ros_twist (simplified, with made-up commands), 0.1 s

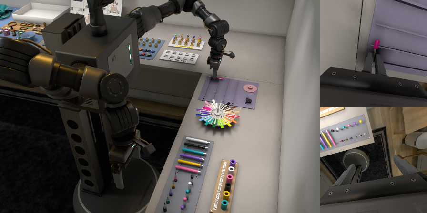R 369 -461 284, 0 0 -100, 0 -100 0, 110. L 435 499 21, 0 0 -100, 3 -100 0, 10. Base. Camera 691 -995 1023, -29 72 -63, 94 34 -3

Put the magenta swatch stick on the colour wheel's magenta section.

right_twist: {linear: {x: 0.000, y: 0.000, z: 0.000}, angular: {x: 0.00, y: 0.00, z: 0.00}}
right_gripper: {position: 0.110}
left_twist: {linear: {x: 0.000, y: 0.000, z: 0.000}, angular: {x: 0.00, y: 0.00, z: 0.00}}
left_gripper: {position: 0.010}
cmd_vel: {linear: {x: 0.000, y: 0.000}, angular: {z: 0.00}}
